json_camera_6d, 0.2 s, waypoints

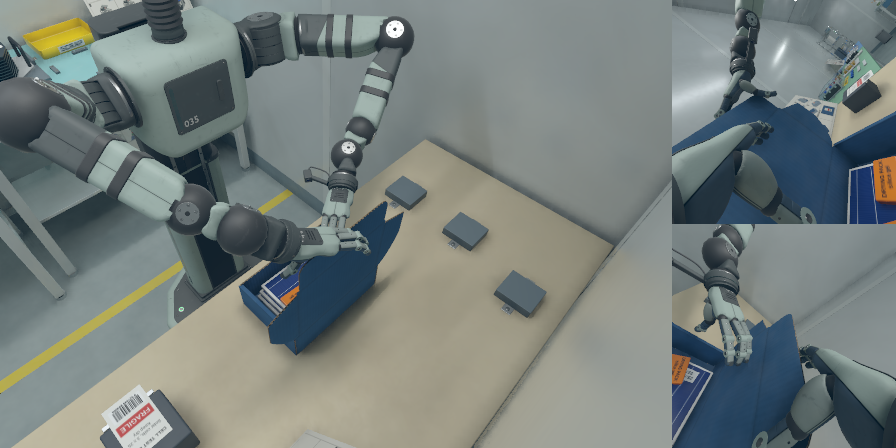R -20 66 761, 15 59 79, 92 -38 12, 81, tips 13 -31 89, 18 110 89, 3 111 91, -11 111 88. L -15 42 915, -9 96 26, 10 -25 96, 81, tips 13 31 89, 18 -110 90, 3 -110 91, -11 -110 88. Base. Camera 1710, 2 -65 -76
{"right": {"position": [-0.020, 0.066, 0.761], "rotation": [-0.374, -0.709, 0.597, 0.916, -0.385, 0.117], "gripper": 0.081, "thumb": [0.013, -0.031, 0.089], "index": [0.018, 0.110, 0.089], "middle": [0.003, 0.111, 0.091], "ring": [-0.011, 0.111, 0.088]}, "left": {"position": [-0.015, 0.042, 0.915], "rotation": [-0.991, -0.112, 0.078, 0.104, -0.247, 0.964], "gripper": 0.081, "thumb": [0.013, 0.031, 0.089], "index": [0.018, -0.110, 0.090], "middle": [0.003, -0.110, 0.091], "ring": [-0.011, -0.110, 0.088]}, "base": [0.000, 0.000, 0.000]}

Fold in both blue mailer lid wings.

{"right": {"position": [-0.042, 0.057, 0.766], "rotation": [-0.374, -0.710, 0.597, 0.916, -0.384, 0.118], "gripper": 0.080, "thumb": [0.013, -0.031, 0.090], "index": [0.018, 0.110, 0.089], "middle": [0.003, 0.110, 0.091], "ring": [-0.011, 0.111, 0.088]}, "left": {"position": [-0.013, 0.047, 0.911], "rotation": [-0.991, -0.113, 0.077, 0.103, -0.247, 0.964], "gripper": 0.081, "thumb": [0.013, 0.032, 0.089], "index": [0.018, -0.110, 0.090], "middle": [0.003, -0.111, 0.091], "ring": [-0.011, -0.110, 0.088]}, "base": [0.000, 0.000, 0.000]}
